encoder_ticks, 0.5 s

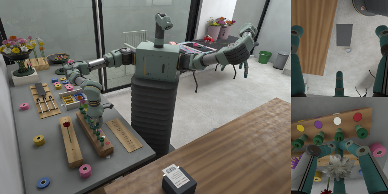R joints 81 49 -83 105 120 -111 87, 486 -258 149, 0 0 -100, 100 9 0, 0, tips 0 -8 147, 6 3 147, -8 4 146. L joints 119 29 46 124 11 120 64, 48 503 405, 0 0 -100, 0 -100 0, 142, tips 0 82 147, 71 -41 147, -71 -41 147. Torso joints 395. Base. Camera 1271 154 858, -85 -15 -51, -20 98 4
2972,2604,1100,3244,3416,783,3035,0,0,-8,147,6,3,147,-8,4,146,3405,2373,2568,3459,2178,3417,2774,142,0,82,147,71,-41,147,-71,-41,147,395,0,0,2048

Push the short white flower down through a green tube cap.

2952,2599,1098,3235,3395,794,3026,0,0,0,142,-3,-3,141,1,-2,141,3404,2372,2568,3459,2178,3417,2774,142,0,82,147,71,-41,147,-71,-41,147,395,0,0,2048
